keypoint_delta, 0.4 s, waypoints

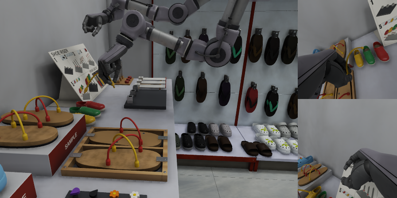R -282 46 1068, -11 74 -66, -94 -30 -18, 11, tips 15 28 124, 22 65 125, 5 43 74, -11 40 66, -27 38 59. L -139 206 779, 8 100 1, 95 -8 30, 3, tips 16 -39 123, 21 -57 125, 5 -57 125, -12 -43 56, -28 -40 51. Base. Camera 390, 0 34 94, 100 0 0

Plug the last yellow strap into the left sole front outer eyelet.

R517516507503495494505491490t500500500i500500500m500500499r500500500l500500500 L565547439469502516482499510t502483494i499509497m500509496r500500500l500501500 B500500500
